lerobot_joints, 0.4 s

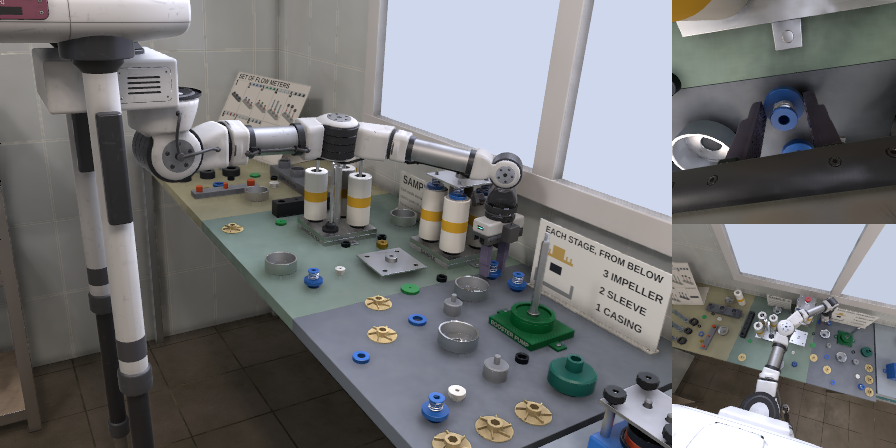R joints -6 90 98 52 85 83 39, 875 -234 24, 1 0 -100, 100 9 1, 39. Torso joints 664. Base. Camera -38 -1109 588, 47 80 -36, 87 -49 4
{"j1.pos": -5.8, "j2.pos": 89.7, "j3.pos": 98.4, "j4.pos": 52.4, "j5.pos": 85.3, "j6.pos": 82.8, "j7.pos": 38.7, "grip.pos": 36, "t1.pos": 664.2, "forward.pos": 0.0, "left.pos": 0.0, "turn_left.pos": 0.0}

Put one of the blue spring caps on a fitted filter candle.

{"j1.pos": -6.0, "j2.pos": 90.8, "j3.pos": 97.9, "j4.pos": 52.9, "j5.pos": 84.8, "j6.pos": 83.8, "j7.pos": 38.5, "grip.pos": 32, "t1.pos": 664.3, "forward.pos": -0.1, "left.pos": 0.2, "turn_left.pos": 0.0}
